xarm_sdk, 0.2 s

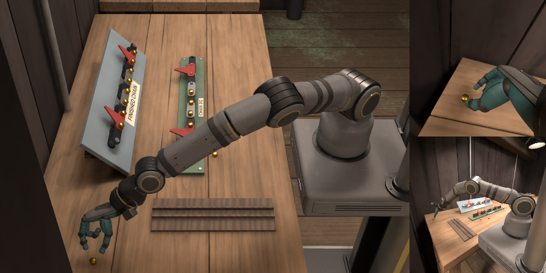R 664 301 40, 13 48 -87, 97 -25 1, 15, tips 13 20 105, 13 58 106, 5 37 62. Base. Camera 416 975 984, 0 -74 -67, -100 0 0
arm.set_servo_cartesian([664.3, 300.8, 39.6, 179.5, -29.9, 75.9])
arm.set_gripper_position(160)
arm.move_thumb(12.6, 19.8, 104.7)
arm.move_index(13.1, 58.4, 105.8)
arm.move_middle(5.4, 36.7, 62.0)
base.move(0.0, 0.0, 0.0)

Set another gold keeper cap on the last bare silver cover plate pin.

arm.set_servo_cartesian([666.1, 308.7, 24.9, 180.0, -29.7, 75.7])
arm.set_gripper_position(164)
arm.move_thumb(12.7, 19.7, 104.7)
arm.move_index(12.2, 57.9, 105.7)
arm.move_middle(5.3, 36.6, 62.0)
base.move(0.1, 0.0, 0.0)
